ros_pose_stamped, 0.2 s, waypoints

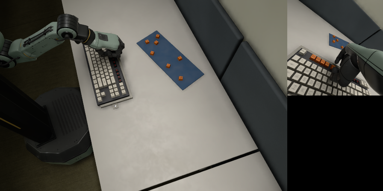R 479 -145 838, 0 0 -100, 97 -26 0, 6, tips 22 38 129, 24 74 131, 8 53 87, -13 48 78. Camera 370 -762 1620, 16 41 -90, 89 -46 -5
pose: {position: {x: 0.4786, y: -0.1446, z: 0.8381}, orientation: {x: -0.794, y: -0.608, z: -0.001, w: 0.001}}
gripper: {position: 0.0064}
thumb: {thumb_x: 0.0221, thumb_y: 0.0379, thumb_z: 0.1288}
index: {index_x: 0.0236, index_y: 0.0743, index_z: 0.1312}
middle: {middle_x: 0.0082, middle_y: 0.0526, middle_z: 0.0873}
ring: {ring_x: -0.0132, ring_y: 0.0485, ring_z: 0.0777}

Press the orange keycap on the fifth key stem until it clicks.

pose: {position: {x: 0.4871, y: -0.1458, z: 0.8390}, orientation: {x: -0.791, y: -0.611, z: -0.001, w: 0.001}}
thumb: {thumb_x: 0.0222, thumb_y: 0.0380, thumb_z: 0.1288}
index: {index_x: 0.0234, index_y: 0.0742, index_z: 0.1311}
middle: {middle_x: 0.0082, middle_y: 0.0526, middle_z: 0.0893}
ring: {ring_x: -0.0132, ring_y: 0.0485, ring_z: 0.0797}
